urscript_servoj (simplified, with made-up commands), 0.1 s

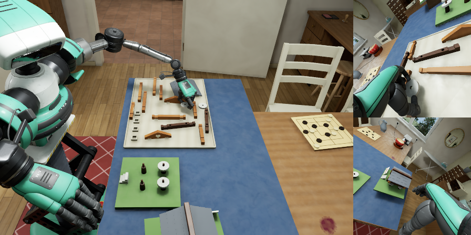R joints -2 86 54 105 90 -100 12, 378 -461 401, 0 0 -100, 100 0 0, 96, tips 15 -12 123, 21 106 124, 4 106 125, -13 107 122, -28 104 102. L joints 85 70 -97 77 120 -46 -51, 540 389 38, 0 0 -100, -72 69 0, 25, tips 16 -19 107, 17 -74 107, 6 -44 63, -10 -42 56, -22 -41 51. Torso joints 287. Base. Camera 621 -741 915, -8 76 -64, 99 13 3
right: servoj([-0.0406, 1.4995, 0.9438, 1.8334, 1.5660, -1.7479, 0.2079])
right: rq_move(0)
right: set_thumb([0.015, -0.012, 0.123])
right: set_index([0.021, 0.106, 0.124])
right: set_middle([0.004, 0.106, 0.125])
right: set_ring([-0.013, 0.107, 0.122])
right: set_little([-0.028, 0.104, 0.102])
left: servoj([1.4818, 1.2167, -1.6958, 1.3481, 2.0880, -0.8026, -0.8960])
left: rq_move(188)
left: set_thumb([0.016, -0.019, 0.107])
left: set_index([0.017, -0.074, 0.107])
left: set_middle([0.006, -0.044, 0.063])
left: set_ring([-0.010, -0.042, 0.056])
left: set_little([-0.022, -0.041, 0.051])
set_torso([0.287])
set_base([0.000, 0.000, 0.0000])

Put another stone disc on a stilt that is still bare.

right: servoj([-0.0406, 1.4980, 0.9441, 1.8329, 1.5653, -1.7484, 0.2066])
left: servoj([1.5365, 1.2489, -1.7042, 1.5214, 1.9526, -0.7831, -0.6932])
left: rq_move(227)
left: set_thumb([0.017, -0.025, 0.105])
left: set_index([0.017, -0.069, 0.105])
left: set_middle([0.006, -0.045, 0.063])
left: set_little([-0.021, -0.041, 0.051])
set_base([0.000, 0.000, -0.0001])
